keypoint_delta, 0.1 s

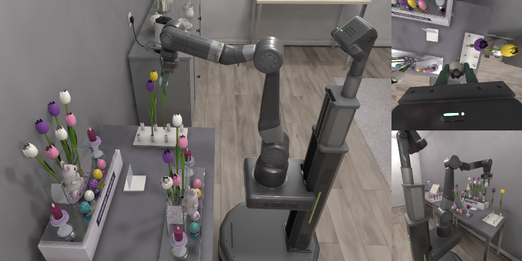R -148 714 1175, -25 97 -3, -19 -2 98, 35. Base. Camera 1123, -1 64 77, 100 1 0

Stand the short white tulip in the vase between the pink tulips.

R500463445500501503501501494 B500500500
